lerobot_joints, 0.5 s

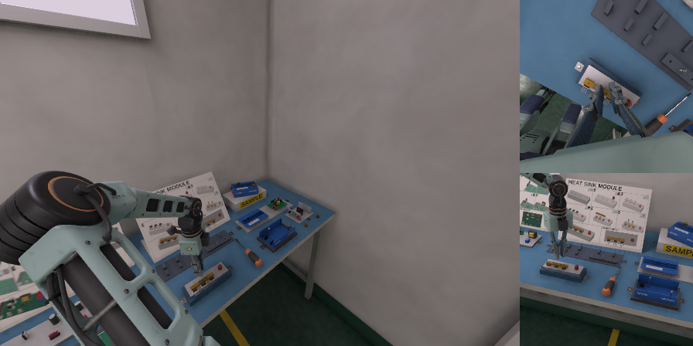R joints -10 46 -58 110 50 53 75, 412 -257 942, 1 0 -100, 52 -86 0, 15. Torso joints 400. Base. Camera -34 56 1569, 46 -78 -42, -86 -50 0
{"j1.pos": -9.6, "j2.pos": 45.8, "j3.pos": -58.0, "j4.pos": 110.3, "j5.pos": 49.7, "j6.pos": 53.2, "j7.pos": 75.3, "grip.pos": 11, "t1.pos": 399.7, "forward.pos": 0.0, "left.pos": 0.0, "turn_left.pos": 0.0}

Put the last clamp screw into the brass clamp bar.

{"j1.pos": 5.1, "j2.pos": 58.6, "j3.pos": -58.5, "j4.pos": 85.9, "j5.pos": 52.9, "j6.pos": 65.5, "j7.pos": 99.8, "grip.pos": 16, "t1.pos": 399.8, "forward.pos": 0.1, "left.pos": 0.1, "turn_left.pos": 0.0}
